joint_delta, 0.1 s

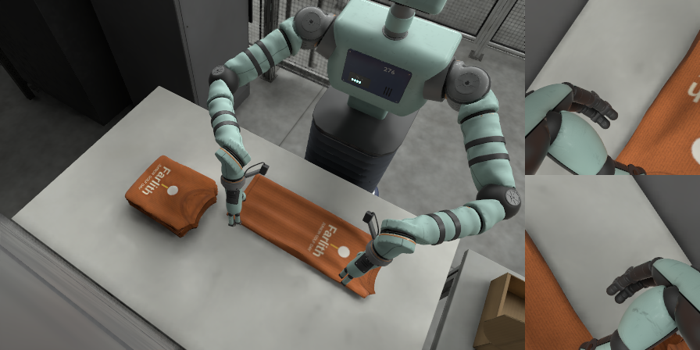R joints 67 45 -52 82 91 -88 56, 579 -154 101, -27 0 -96, 92 30 -26, 56, tips 12 5 105, 18 73 106, 4 74 106. L joints 62 51 -49 88 93 -88 54, 561 193 100, -27 0 -96, -92 30 26, 56, tips 13 -5 104, 18 -74 105, 3 -73 105. Torso joints 257. Base. Camera 947 128 1028, -46 -27 -85, -52 85 2

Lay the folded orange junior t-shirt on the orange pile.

R495489515504512521425500t500500500i500500500m500500500 L487503514537511519445500t500500500i500500500m500501500 B500500500
